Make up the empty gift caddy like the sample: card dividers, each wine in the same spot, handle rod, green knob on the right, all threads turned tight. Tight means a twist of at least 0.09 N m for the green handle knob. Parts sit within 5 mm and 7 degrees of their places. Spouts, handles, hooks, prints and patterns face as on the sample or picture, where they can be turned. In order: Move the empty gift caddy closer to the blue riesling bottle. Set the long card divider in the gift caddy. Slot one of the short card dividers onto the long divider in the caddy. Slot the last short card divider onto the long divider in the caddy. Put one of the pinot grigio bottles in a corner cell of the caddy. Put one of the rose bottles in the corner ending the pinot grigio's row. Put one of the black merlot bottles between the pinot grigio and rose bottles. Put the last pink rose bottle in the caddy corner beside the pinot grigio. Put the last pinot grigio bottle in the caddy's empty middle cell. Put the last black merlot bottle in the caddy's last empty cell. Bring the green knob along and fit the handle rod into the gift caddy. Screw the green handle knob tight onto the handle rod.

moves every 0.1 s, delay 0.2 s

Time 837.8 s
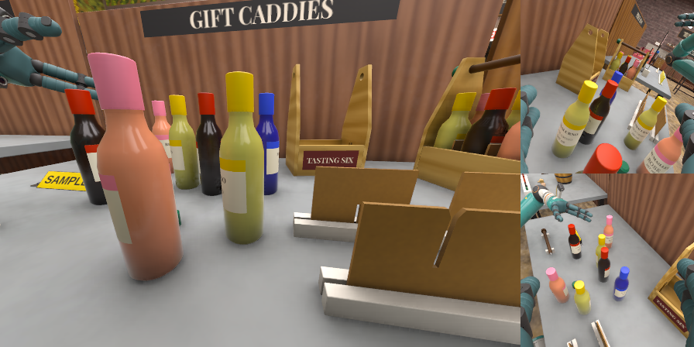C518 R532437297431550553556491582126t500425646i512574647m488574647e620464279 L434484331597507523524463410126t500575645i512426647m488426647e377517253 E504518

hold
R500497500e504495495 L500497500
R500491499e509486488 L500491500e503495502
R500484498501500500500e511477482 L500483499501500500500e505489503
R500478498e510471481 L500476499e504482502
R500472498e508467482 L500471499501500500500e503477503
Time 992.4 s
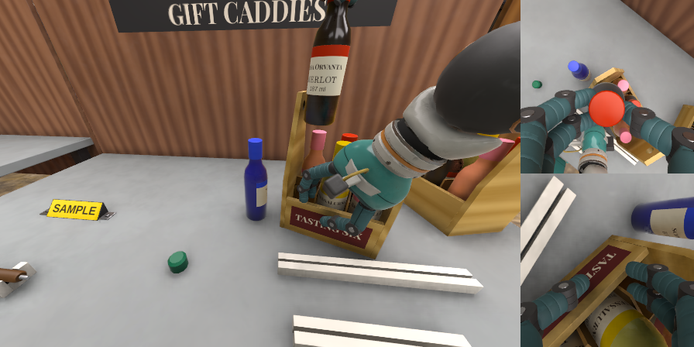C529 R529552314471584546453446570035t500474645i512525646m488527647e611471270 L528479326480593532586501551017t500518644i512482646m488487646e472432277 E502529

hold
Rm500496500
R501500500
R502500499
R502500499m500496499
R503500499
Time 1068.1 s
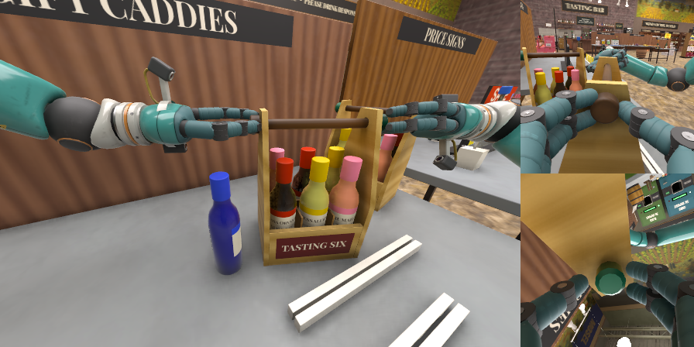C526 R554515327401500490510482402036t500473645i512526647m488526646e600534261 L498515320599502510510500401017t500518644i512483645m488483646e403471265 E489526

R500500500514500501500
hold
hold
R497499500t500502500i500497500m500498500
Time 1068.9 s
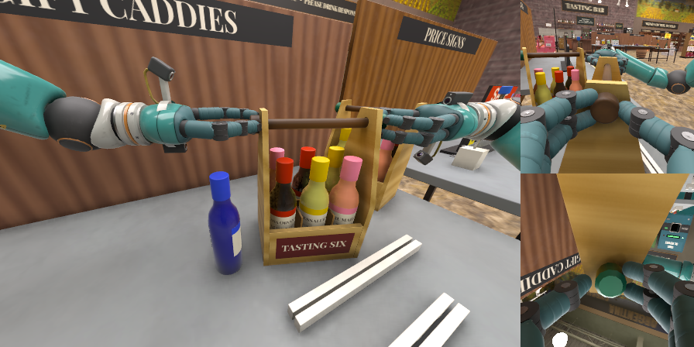C526 R553515327400500490510514401024t500479645i512520647m488521647e597535262 L498515320599502510510500401017t500518644i512483645m488483646e403471265 E489526

R500500500499500500500t500525489i500480493m500481493
R500501500493500500500t500523490
R501501500483500499500m500482494
R501501500467500497500
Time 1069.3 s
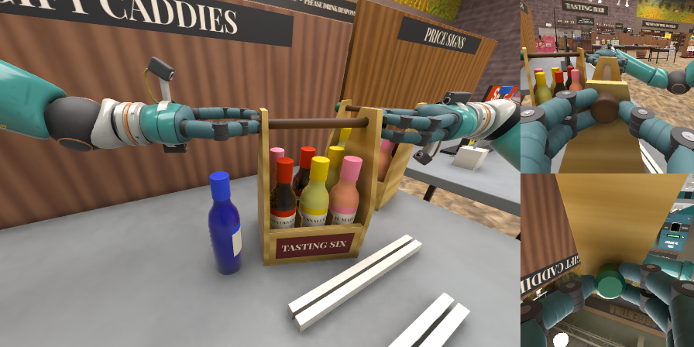C526 R553515327400499490510506401020t500482644i512519646m488519645e597536262 L498515320599502511511500401017t500518644i512483645m488483646e403471265 E489526

R500501499453500495500
R500501499447499494500e515494496
R501502499447499494500
R501502499447500494500
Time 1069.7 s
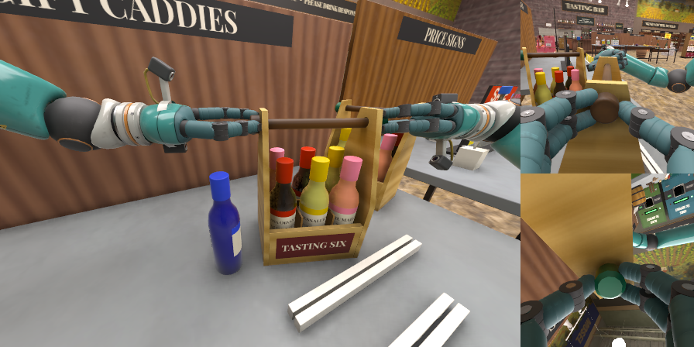C526 R553515327401500490509449415020t500482644i512519646m488519646e601534261 L498515320599502511511500401017t500518644i512483645m488483646e403471265 E489526

R500501499446501494500
R500501499446500495500
R501501499446500495500
R500501499446500494500e516490496
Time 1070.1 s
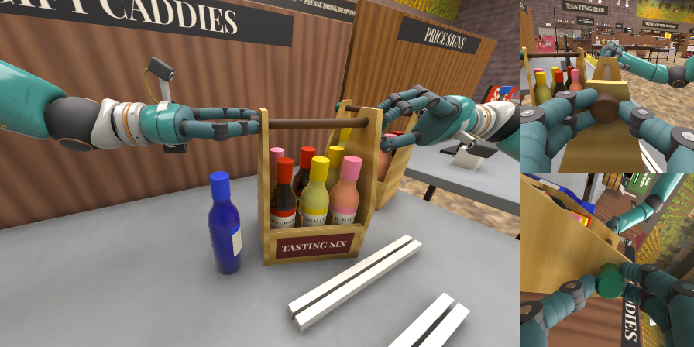C526 R553515326401499490503402479020t500482644i512519646m488519646e607532259 L498515320599502510510500401017t500518644i512483645m488483646e403471265 E489526

R500501499446500494500
R501501499446500494500
R500501499446500494500
R500501499447499494500e515487498
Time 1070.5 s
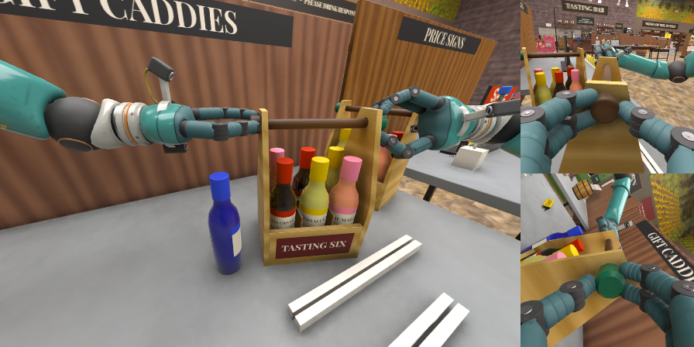C526 R553515326401499490495418557020t500482644i512519646m488519646e613527258 L498515320599502510510500401017t500518644i512483645m488483646e404471265 E489526

R500501499446499494500
R500501499446500494500
R500501499446500494500
R500501500446499494500
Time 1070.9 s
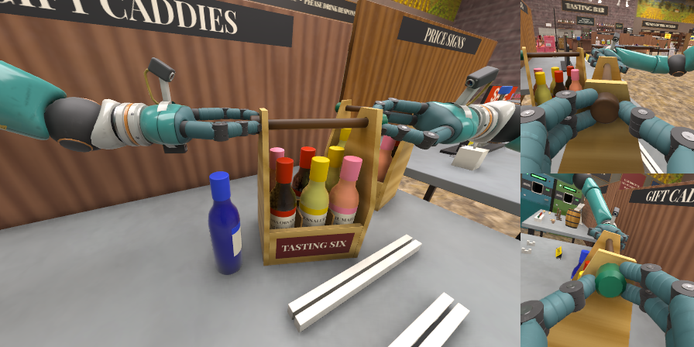C526 R553514326400499490490485598020t500482644i512519646m488519646e619522257 L498515320599502510510500401017t500518644i512483645m488483646e403471265 E489526

R500501500446499494500t500521490i500480492m500481493e505492502
R500501500446499494500e501498501
R500501500446499494500e499501501
R500501500446499494500e499501501
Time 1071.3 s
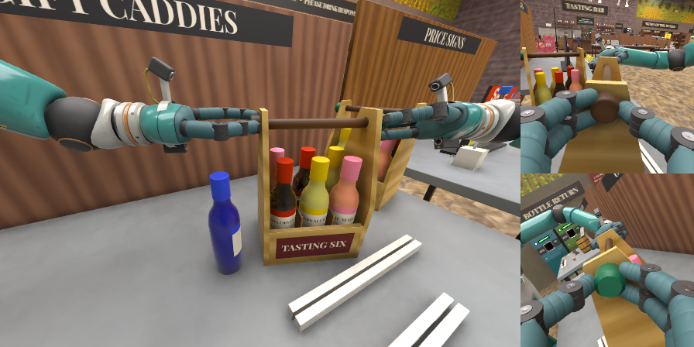C526 R553514326400499490492562578020t500482644i512519646m488518646e622518258 L498515320599502510510500401017t500518644i512483645m488483646e404471265 E489526

R500501500447499494500e499500500
R500501500447499494500e500499501
R500501500446499494500e499501501
R500501500446500494500e500499501
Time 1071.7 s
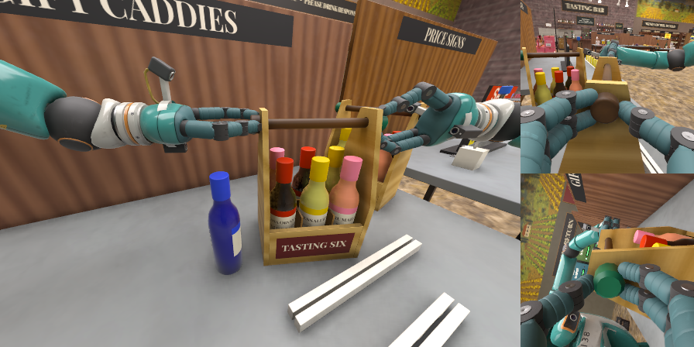C526 R553514326401499490498600508020t500481644i512518646m488518646e622518258 L498515320599502510510500401017t500518644i512483645m488483646e404471265 E489526

R500501500446500494500e501497501
R500502500446499494500
R500502500446499494500
R500502500446500494500
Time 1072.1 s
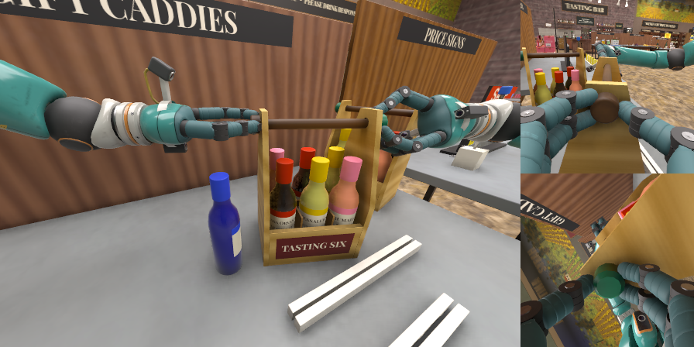C526 R553514327401499490506574433020t500481644i512518646m488518646e622516258 L498515320599502510510500401017t500518644i512483645m488483646e404471265 E489526

R500503500450500494500
R500502500469499496500t500523489i500483493m500483493
R500502500489500499500
hold
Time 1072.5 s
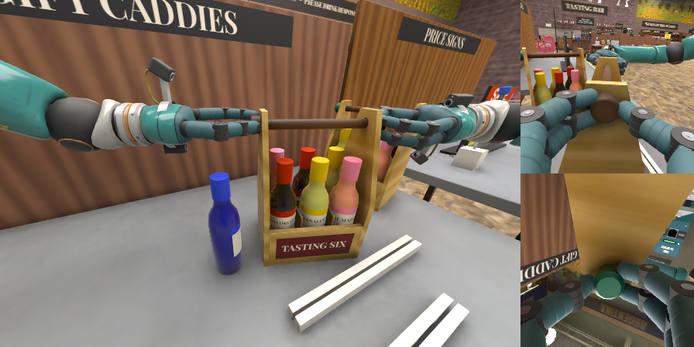C526 R553514327401500490510516402020t500481644i512518646m488518646e626510259 L498515320599502510510500401017t500518644i512483645m488483646e404471265 E489526

hold
R500500500500500500500
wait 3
Rt500520491i500485494m500485494
Rt500508497i500494498m500494498
Rt500499500i500501500m500501500
Rt500498500i500502500m500502500
Rt500497500i500503500m500503500
Rt500497500i500503500m500503500
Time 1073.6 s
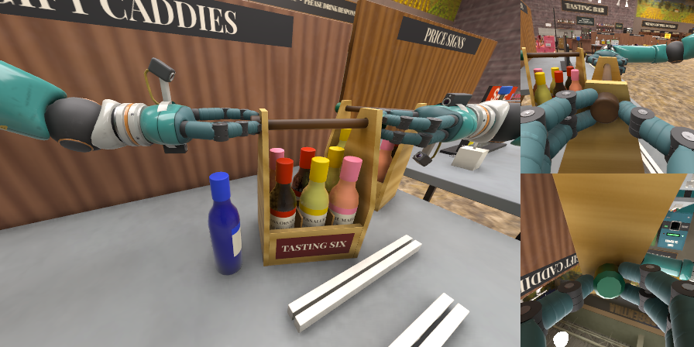C526 R553514327400499490510514401026t500478645i512521646m488521646e626510259 L498515320599502510510500401017t500518644i512483645m488483646e404471265 E489526

Rt500497500i500503500m500503500
Ri500503500m500503500
Rt500498500i500503500m500503500
R502501500506500500500t500498501
R503501500515500501500i500502501
R503501500529500503500
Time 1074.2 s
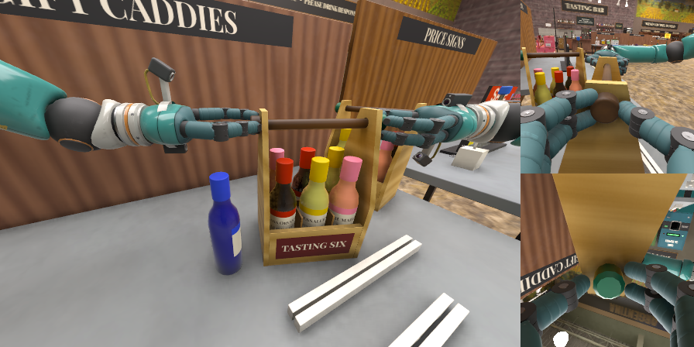C526 R553514327400499490510518402033t500474645i512525646m488525646e626511259 L498515320599502510510500401017t500518644i512483645m488483646e404471265 E489526

R501500500542500505500
R500499500549500505500
R500499500550500505500
R500499499550500505500
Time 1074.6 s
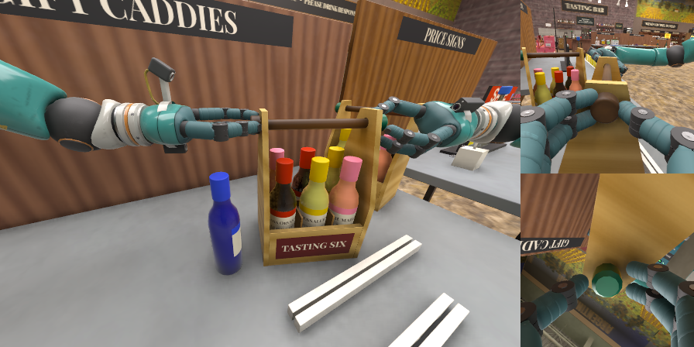C526 R554515327400499490507568427035t500473646i512526647m488525646e623516258 L498515320599502510510500401017t500518644i512483645m488483646e404471265 E489526

R500500499550500505500
R499500499551500505500
R499500499551500506500
R500500500550500506500
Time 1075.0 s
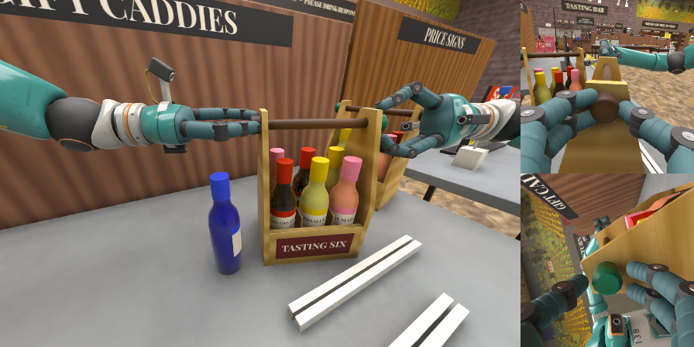C526 R554515326401500490501600495035t500473646i512526647m488525646e618522258 L498515320599502510510500401017t500518644i512483645m488483646e404471265 E489526

R500500500550500505500e490509500
R500500499550500505500
R500500499550500505500
R500501500550500505500
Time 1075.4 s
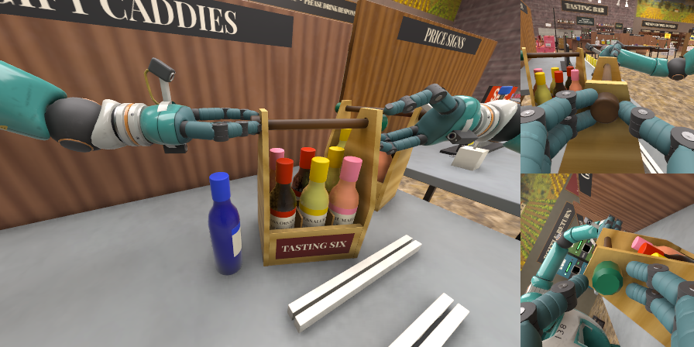C526 R554515326401500490493575566035t500473646i512526647m488525646e613527258 L498515320599502510510500401017t500518644i512483645m488483646e404471265 E489526

R500501500550500506500
R500501500550500506500
R500500500551500505500
R500500501551500505500
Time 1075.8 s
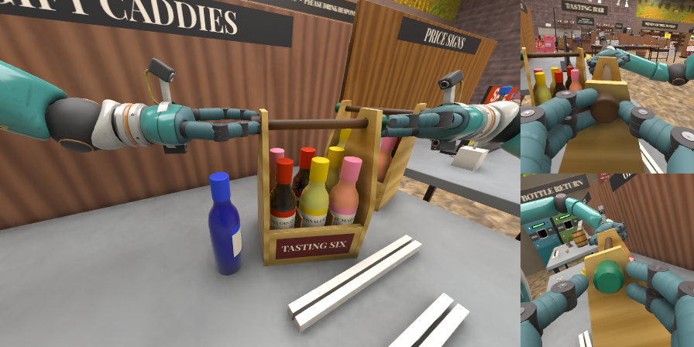C526 R554515326401499490490509599035t500473646i512526647m488525646e607532259 L498515320599502510510500401017t500518644i512483645m488483646e404471265 E489526

R500501501549500505500
R500501500533500503500
R500500500513500501500
hold
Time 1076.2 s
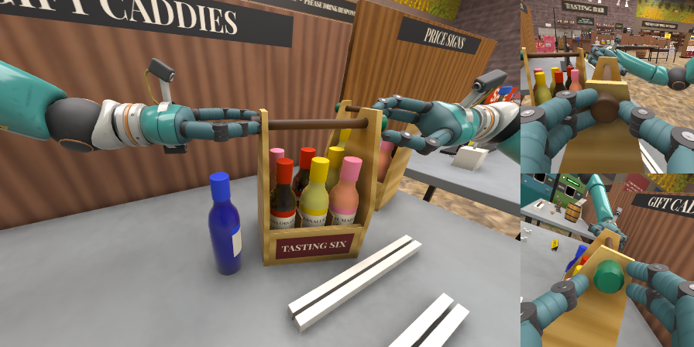C526 R554515326401500490492445583035t500473646i512526647m488525646e602534260 L498515320599502510510500401017t500518644i512483645m488483646e404471265 E489526

hold
R497499499t500507500i500493500m500494501
R496498499t500503500i500498500m500499501
Rt500508498i500493498m500495499
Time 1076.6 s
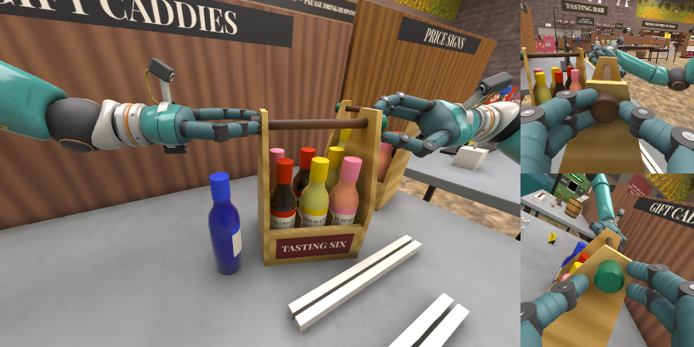C526 R554515326401500490492443582032t500475646i512525647m488524646e602534260 L498515320599502510510500401017t500518644i512483645m488483646e404471265 E489526

R499499500t500503500i500496500m500496500
Rt500499500i500495500m500495500
R500500500499500500500i500501500m500499500
R500500500492500500500t500510497i500494498m500494498
R499500499483500499500t500521492i500487495m500486495
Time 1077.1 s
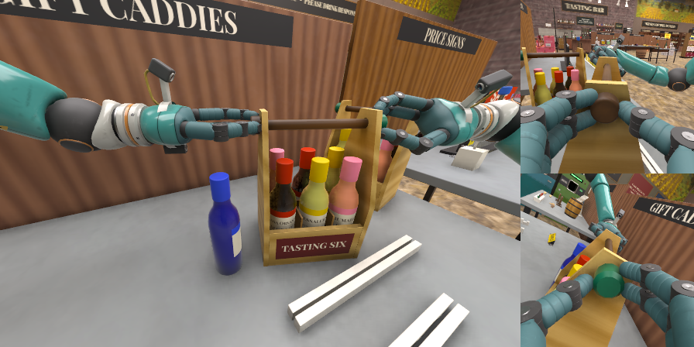C526 R553515326401500490492445583025t500478645i512520646m488520647e602534260 L498515320599502510510500401017t500518644i512483645m488483646e404471265 E489526

R500499499469500497500t500522491i500484494m500483494
R500499500457500495500t500521491i500483494m500482493
R500499500451500494500
R500499500449500495500i500484494m500482493
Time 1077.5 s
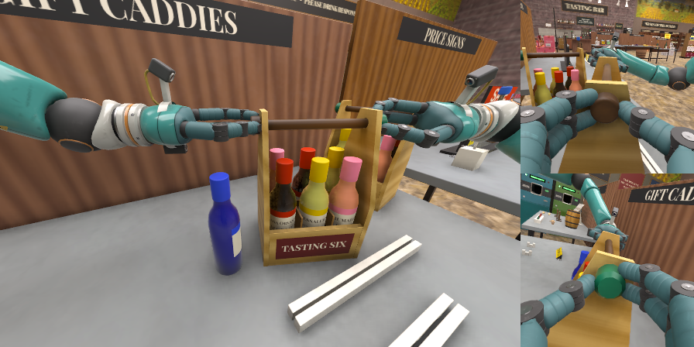C526 R553515326401500490490485598020t500481645i512518646m488519646e605533259 L498515320599502510510500401017t500518644i512483645m488483646e404471265 E489526

R500499500450500495500
R500499500450500495500
R500499500450500495500e516489498
R500499500450500495500
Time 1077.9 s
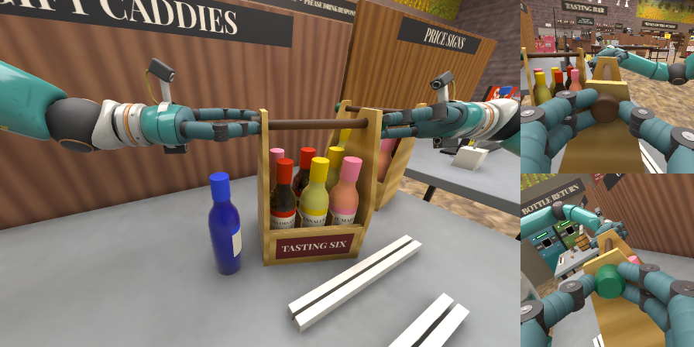C526 R553514326400500490492558581020t500482645i512518646m488519646e610529258 L498515320599502510510500401017t500518644i512483645m488483646e404471265 E489526

R500500500450500495500t500522490i500482493m500480492
R500499500450499495500t500524489i500481493m500479492
R500500500450499495500
R500500500450500495500
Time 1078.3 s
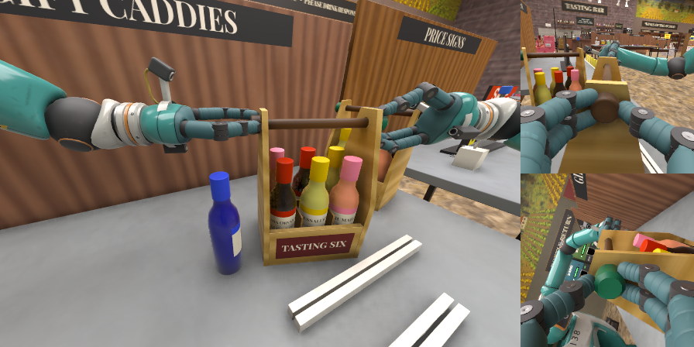C526 R553514326401500490498598519020t500482645i512518646m488519646e616524258 L498515320599502510510500401017t500518644i512483645m488483646e404471265 E489526

R500500500449500494500
R500500500453500495500
R500500499471500497500
R500500499489500499500
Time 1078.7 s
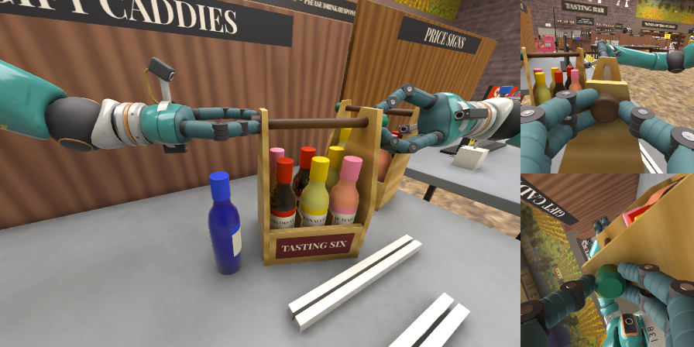C526 R553514327400500490505585448019t500482645i512517646m488520646e621518258 L498515320599502510510499401017t500518644i512483645m488483646e404471265 E489526

R500500500504500500500 L500500500500500500500
Lt500474488m500525487
hold
hold
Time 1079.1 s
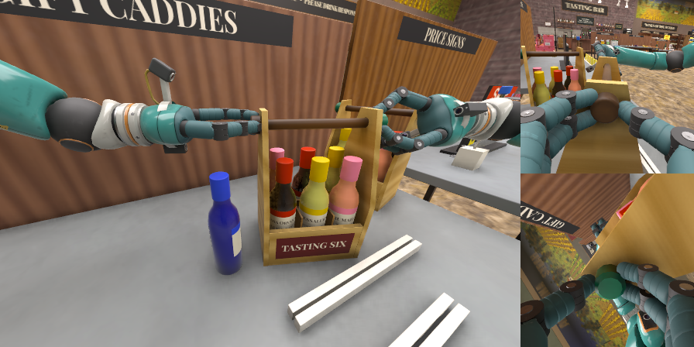C526 R553514327400500490505584446019t500482645i512517646m488520646e621518258 L498515320599501510510498401017t500518644i512483645m488483646e404471265 E489526

hold
Rt500515494i500489496m500486495 Lt500484494i500513495m500516493
Rt500503499i500498499m500498499 Lt500497499i500502499m500503499
Rt500499500i500501500m500501500 Lt500501500i500499500m500499500
Rt500498500i500502500m500502500 Lt500503500i500498500m500498500
Rt500497500i500503500m500503500 Lt500503500i500497500m500497500
Rt500494500i500507500m500505500 Lt500506500i500494500m500493500
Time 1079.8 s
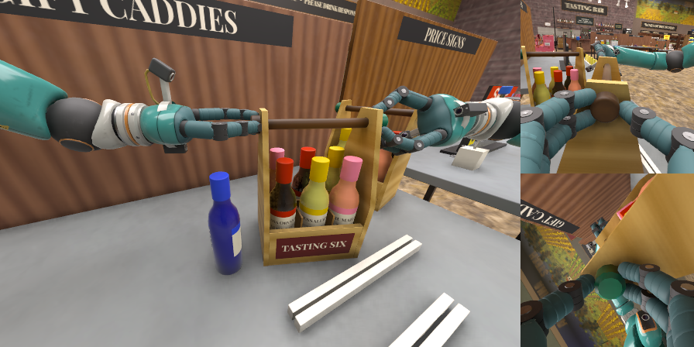C526 R553514327400500490505584446024t500480645i512519646m488522647e621518258 L498515320599502510510498401022t500520645i512481646m488481646e404471265 E489526

Rt500491500i500511500m500507500 Lt500510500i500491500m500490500
Ri500508500m500505500 Lt500511501i500493501
R500500500 Lt500506501i500494501
Lt500501501i500495501m500496501
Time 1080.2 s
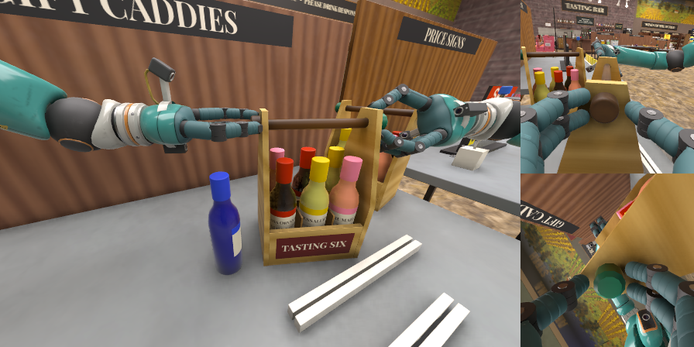C526 R553514327400500490505583445040t500471645i512528646m488528647e621518258 L498515320599502510510499401039t500529645i512474646m488473646e404471265 E489526

R501500500 L499499500m500499500
R504499500 L496499499i500499500
R508497501 L493497499i500501500m500501500
R512494502 L488494499
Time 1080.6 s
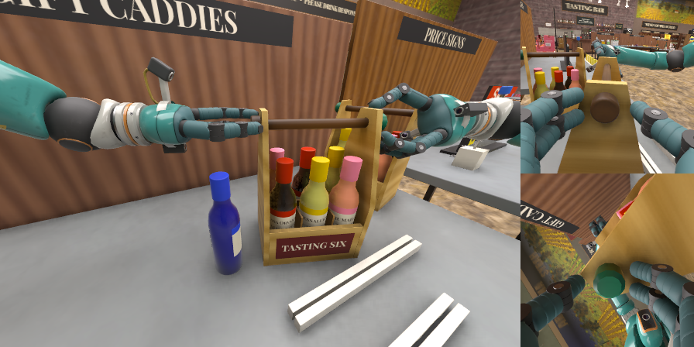C526 R554514327400500490505583445042t500470645i512529646m488529647e621518258 L497515320599502510510499401044t500530646i512470647m488470646e403471265 E489526

R513488501 L487489499
R510481501 L489482499
R507476501e501495503 L492476499
R505475501e499498503 L495475499
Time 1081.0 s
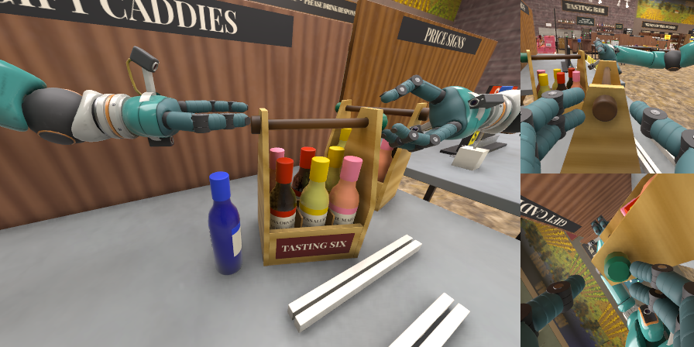C526 R559509327400500491505584445042t500470645i512529646m488529647e623515259 L492510320599502510510499401043t500530646i512471647m488471646e400467262 E489526

R503480500 L497479499
R502486500 L498486500
R502491501 L499492500
L500497500
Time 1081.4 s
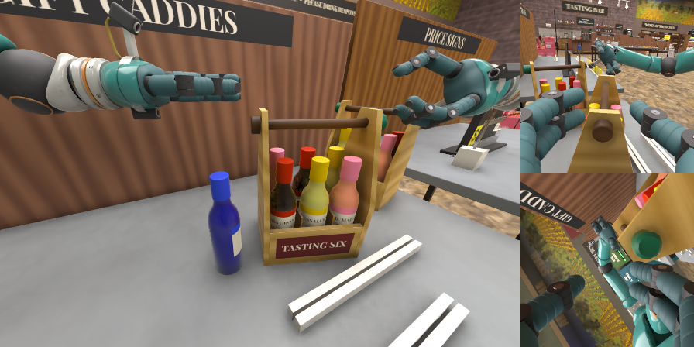C526 R560500328400500490506583445042t500470645i512529646m488529647e624513260 L490501320599502510510499401043t500530646i512471647m488471646e398460260 E489526

hold
hold
hold
hold
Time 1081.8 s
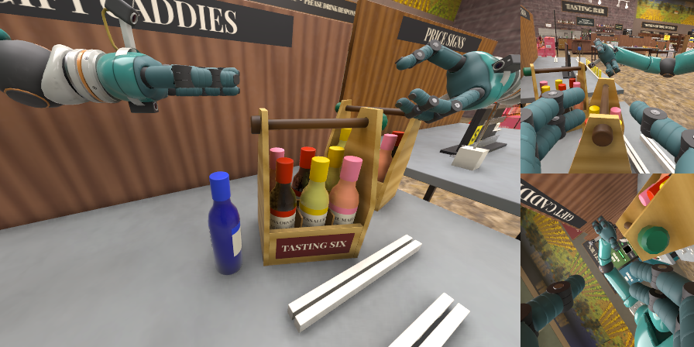C526 R561499328400500490505584445042t500470645i512529646m488529647e624513260 L490500320599502510510499401043t500530646i512471647m488471646e398460260 E489526

hold
hold
hold
hold
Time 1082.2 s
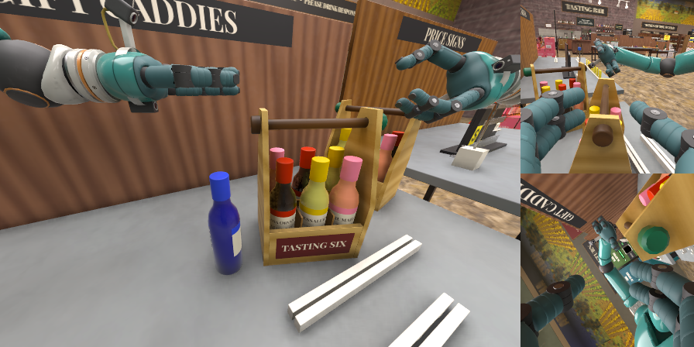C526 R561499328400500490505584445042t500470645i512529646m488529647e624513260 L490500320599502510510499401043t500530646i512471647m488471646e398460260 E489526

hold
hold
hold
hold
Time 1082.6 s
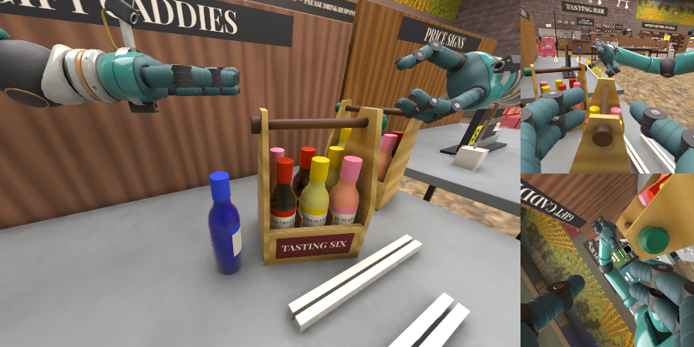C526 R561499328400500490505584445042t500470645i512529646m488529647e624513260 L490500320599502510510499401043t500530646i512471647m488471646e398460260 E489526

done
